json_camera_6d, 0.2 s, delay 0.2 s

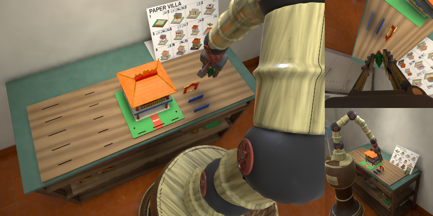R 213 -158 957, 15 19 97, -82 -53 22, 27. Base. Camera 984, 6 -47 -88
{"arm": {"position": [0.213, -0.158, 0.957], "rotation": [-0.554, 0.829, -0.075, -0.820, -0.527, 0.225], "gripper": 0.027}, "base": [0.000, 0.000, 0.000]}

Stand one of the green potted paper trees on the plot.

{"arm": {"position": [0.132, -0.096, 0.917], "rotation": [-0.506, 0.857, -0.092, -0.853, -0.483, 0.197], "gripper": 0.025}, "base": [0.000, 0.000, 0.000]}
